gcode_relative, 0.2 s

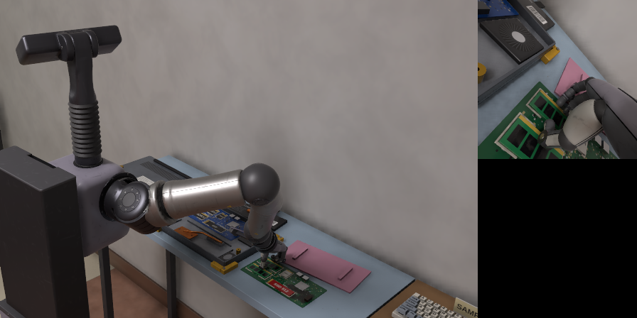R 450 -261 1, 1 10 -100, 100 -9 0, 15, tips 14 19 91, 14 58 92, 5 37 62, -8 34 55. Base. Camera -699 -1060 991, 70 57 -43, 64 -77 3

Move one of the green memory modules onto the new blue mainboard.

G91 G1 X0.0 Y0.0 Z0.0 A0.0 B0.0 C0.0 S12.2
M100 (thumb) 1.0 3.0 -0.8
M100 (index) 1.1 -2.8 -0.6
M100 (middle) -0.3 0.2 -2.5
M100 (ring) -0.2 0.0 -2.8
